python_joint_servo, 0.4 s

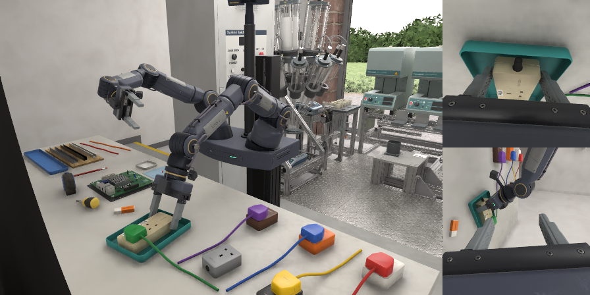R joints 12 57 45 56 13 57 3, 643 32 274, 12 94 -33, -8 34 94, 72. L joints 1 64 -12 48 -13 38 5, 761 279 25, 48 5 -88, -10 100 0, 76. Torso joints 452. Camera 1241 934 502, -71 -63 -32, -66 75 -3
right.servo_j([0.208, 0.987, 0.791, 0.985, 0.228, 0.999, 0.059])
right.gripper.move(0.072)
left.servo_j([0.013, 1.111, -0.210, 0.831, -0.219, 0.670, 0.085])
left.gripper.move(0.076)
torso.move(0.452)

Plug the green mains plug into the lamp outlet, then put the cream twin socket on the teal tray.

left.servo_j([-0.034, 0.979, -0.216, 0.873, -0.223, 0.767, 0.086])
